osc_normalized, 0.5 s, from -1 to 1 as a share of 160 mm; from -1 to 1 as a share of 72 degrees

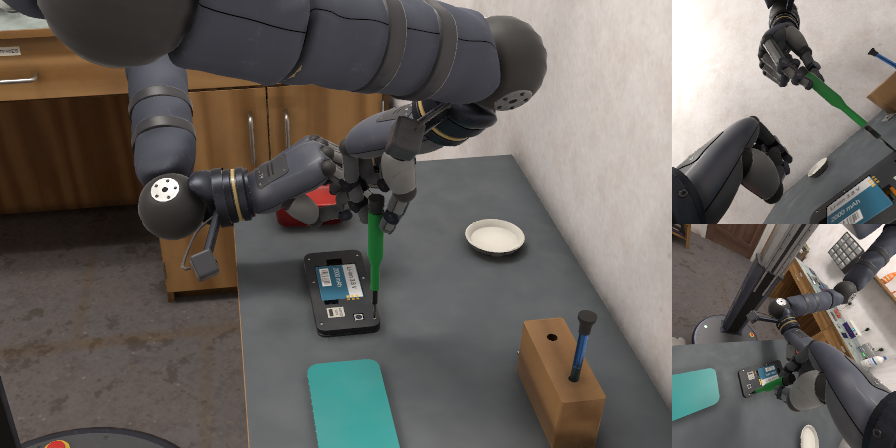R 499 -153 1019, 1 8 -100, -82 57 4, 1, tips 13 38 124, 15 62 125, 7 45 62, -10 43 56, -21 40 52. L 489 -36 961, 83 26 -49, -51 2 -86, 0, tips 21 -44 81, 17 -48 124, 6 -44 74, -10 -40 66, -23 -38 60. Base. Camera 509 -868 1489, -6 83 -56, 100 7 -1

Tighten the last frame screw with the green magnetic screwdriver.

[0.000, 0.003, 0.000, 0.001, 0.006, -0.100, 1.00, 0.000, 0.000, 0.000, 0.000, 0.000, 0.000, 0.000, 0.000, 0.000, 0.000, 0.000, 0.000, 0.000, 0.000, 0.000, 0.000, 0.000, 0.000, 0.000, 0.000, 0.000, 1.00, 0.000, 0.000, 0.000, 0.000, 0.000, 0.000, 0.000, 0.000, 0.000, 0.000, 0.000, 0.000, 0.000, 0.000, 0.000, 0.000, 0.000, 0.000]
